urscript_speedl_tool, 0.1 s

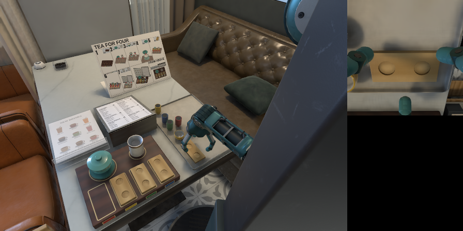R 110 673 530, 0 100 -1, 5 -1 -100, 88, tips 0 -53 153, 45 26 152, -45 26 152. Base. Camera 726, 1 69 72, 100 -2 0

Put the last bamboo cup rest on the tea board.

speedl(in_tool([-0.001, -0.001, 0.008, 0.00, 0.00, 0.00]), a=5)
rq_move(103)
set_thumb([0.000, 0.000, 0.000])
set_index([0.000, 0.000, 0.000])
set_middle([0.000, 0.000, 0.000])
set_base([0.000, 0.000, 0.00])
